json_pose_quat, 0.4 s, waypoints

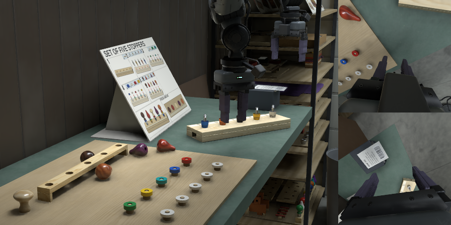R 360 -330 202, 0 0 -100, -96 26 0, 94. L 373 216 110, 0 0 -100, -65 -76 0, 41. Base. Camera -46 1482 439, 42 -88 -23, -90 -43 -1
{"right": {"position": [0.360, -0.330, 0.202], "rotation": [0.000, -0.606, 0.795, 0.001], "gripper": 0.094}, "left": {"position": [0.373, 0.216, 0.110], "rotation": [0.002, 0.938, -0.345, 0.002], "gripper": 0.041}, "base": [0.000, 0.000, 0.000]}

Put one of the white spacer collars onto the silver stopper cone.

{"right": {"position": [0.359, -0.330, 0.202], "rotation": [-0.001, -0.606, 0.795, 0.000]}, "left": {"position": [0.364, 0.357, 0.063]}}
